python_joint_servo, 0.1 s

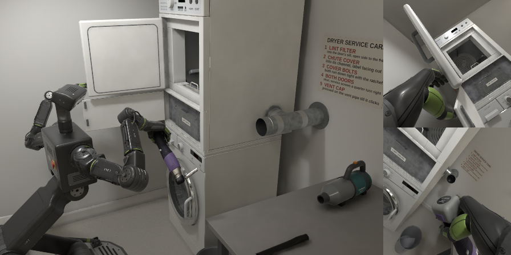R joints 103 78 -50 135 81 -99 56, 366 -302 287, 30 -3 -95, 95 -8 30, 14, tips 18 28 124, 21 60 125, 4 54 123, -12 63 121, -27 67 109. L joints 142 124 -84 112 126 -59 -26, 291 479 351, 81 -31 -50, -47 17 -87, 70, tips 15 -5 124, 21 -89 125, 4 -90 125, -12 -90 122, -28 -92 108. Torso joints 246. Base. Camera -342 -1589 914, 53 77 -36, 82 -57 -1
right.servo_j([1.798, 1.355, -0.876, 2.351, 1.415, -1.719, 0.974])
right.gripper.move(0.014)
right.move_thumb(0.018, 0.028, 0.124)
right.move_index(0.021, 0.060, 0.125)
right.move_middle(0.004, 0.054, 0.123)
right.move_ring(-0.012, 0.063, 0.121)
right.move_little(-0.027, 0.067, 0.109)
left.servo_j([2.485, 2.164, -1.472, 1.960, 2.200, -1.025, -0.447])
left.gripper.move(0.070)
left.move_thumb(0.015, -0.005, 0.124)
left.move_index(0.021, -0.089, 0.125)
left.move_middle(0.004, -0.090, 0.125)
left.move_ring(-0.012, -0.090, 0.122)
left.move_little(-0.028, -0.092, 0.108)
torso.move(0.246)
base.move(0.000, 0.000, 0.000)

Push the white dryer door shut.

right.servo_j([1.808, 1.338, -0.877, 2.349, 1.411, -1.745, 0.964])
right.gripper.move(0.000)
right.move_thumb(0.009, 0.042, 0.120)
right.move_index(0.021, 0.056, 0.124)
right.move_ring(-0.012, 0.062, 0.121)
right.move_little(-0.027, 0.063, 0.108)
left.servo_j([2.488, 2.172, -1.460, 2.068, 2.218, -1.021, -0.370])
left.move_ring(-0.013, -0.090, 0.122)
